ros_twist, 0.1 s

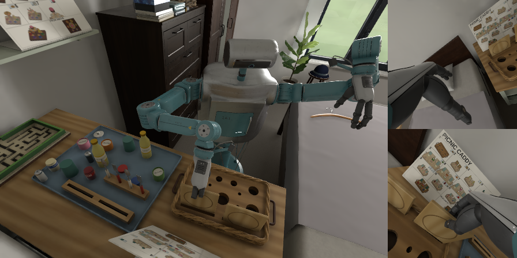R 631 -184 175, 0 0 -100, 96 -28 0, 4, tips 14 36 123, 21 54 125, 4 55 125. L 431 320 394, 0 0 -100, -100 0 0, 96, tips 15 12 123, 21 -106 124, 4 -106 125. Base. Camera 986 -222 778, -75 1 -66, -3 100 4

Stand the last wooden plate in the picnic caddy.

right_twist: {linear: {x: -0.008, y: -0.003, z: -0.040}, angular: {x: 0.03, y: -0.08, z: -0.17}}
right_gripper: {position: 0.000}
right_thumb: {thumb_x: 0.000, thumb_y: 0.000, thumb_z: 0.000}
right_index: {index_x: 0.000, index_y: 0.000, index_z: 0.000}
right_middle: {middle_x: 0.000, middle_y: 0.000, middle_z: 0.000}
left_twist: {linear: {x: 0.000, y: 0.000, z: 0.000}, angular: {x: 0.00, y: 0.00, z: 0.00}}
left_gripper: {position: 0.096}
left_thumb: {thumb_x: 0.000, thumb_y: 0.000, thumb_z: 0.000}
left_index: {index_x: 0.000, index_y: 0.000, index_z: 0.000}
left_middle: {middle_x: 0.000, middle_y: 0.000, middle_z: 0.000}
cmd_vel: {linear: {x: 0.000, y: 0.000}, angular: {z: 0.00}}
